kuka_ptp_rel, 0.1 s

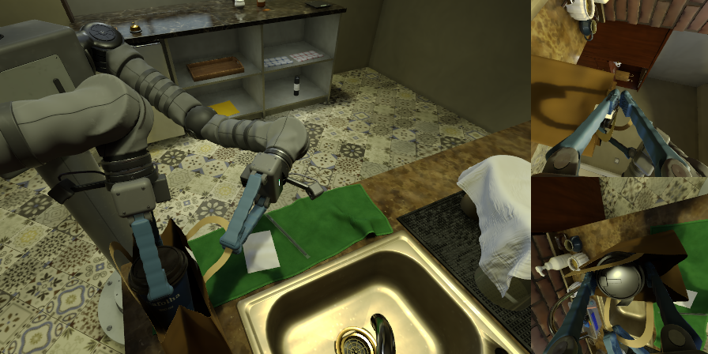R joints 106 23 -100 89 -138 118 150, 619 -143 274, 29 -31 -91, -75 51 -42, 91. L joints 59 4 -19 55 -114 90 -2, 707 -56 300, 9 -98 -18, 2 -17 98, 1. Camera 889 -241 684, -38 62 -69, 86 51 -2

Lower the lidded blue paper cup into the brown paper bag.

R: PTP_REL {A1 -1.05, A2 0.18, A3 0.14, A4 0.03, A5 -0.01, A6 -0.56, A7 0.37}
R: GRIP(79.9)
L: PTP_REL {A1 -0.18, A2 -0.05, A3 -0.04, A4 0.59, A5 -0.11, A6 -0.16, A7 0.50}
L: GRIP(0.3)
